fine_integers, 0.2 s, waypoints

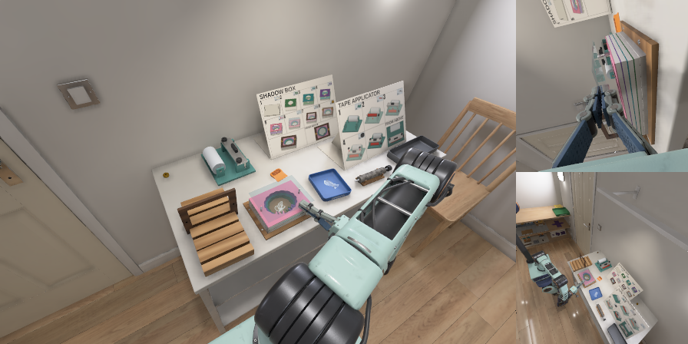R 353 -290 77, 95 31 3, 2 2 -100, 2. Base. Head -29 46. Camera -9 96 767, 61 -33 -72, -48 -88 0
35268,-29015,7706,-13164,9630,-9764,202,0,0,0,-5000,7994

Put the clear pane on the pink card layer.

35333,-29101,7005,-13173,9564,-9680,14,2,9,1,-4998,7994
